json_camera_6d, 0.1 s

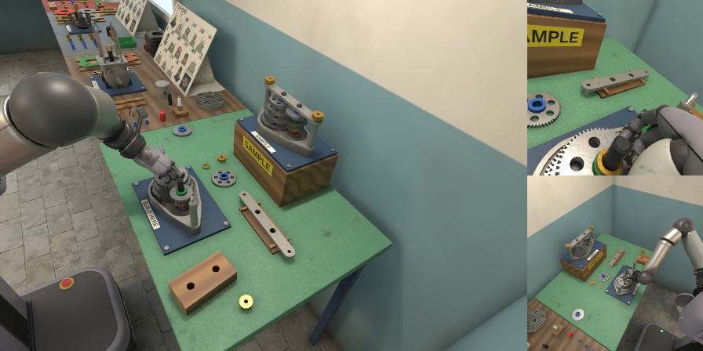R -241 -6 786, 10 41 91, 84 45 -30, 24, tips 14 14 90, 14 64 92, 5 37 62, -9 34 55. Base. Camera 636, 10 -74 -67
{"arm": {"position": [-0.241, -0.006, 0.786], "rotation": [0.529, -0.794, 0.299, 0.842, 0.449, -0.298], "gripper": 0.024, "thumb": [0.014, 0.014, 0.090], "index": [0.014, 0.064, 0.092], "middle": [0.005, 0.037, 0.062], "ring": [-0.009, 0.034, 0.055]}, "base": [0.000, 0.000, 0.000]}

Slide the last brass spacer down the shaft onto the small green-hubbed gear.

{"arm": {"position": [-0.240, -0.014, 0.779], "rotation": [0.529, -0.794, 0.299, 0.842, 0.449, -0.298], "gripper": 0.024, "thumb": [0.014, 0.014, 0.091], "index": [0.014, 0.064, 0.092], "middle": [0.005, 0.037, 0.062], "ring": [-0.009, 0.034, 0.054]}, "base": [0.000, 0.000, 0.000]}
